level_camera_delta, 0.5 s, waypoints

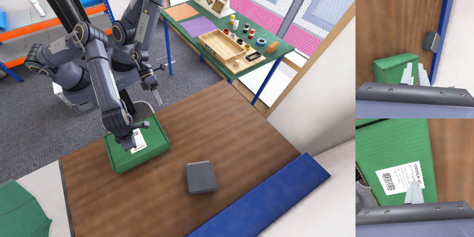R -228 670 271, 0 100 0, 34 0 -94, 0. L -113 601 455, 36 64 -67, 30 -77 -57, 12. Base. Camera 784, -4 86 52, 100 4 0

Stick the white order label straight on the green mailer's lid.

R512525504500500500500 L524494507500500500501 B500500500
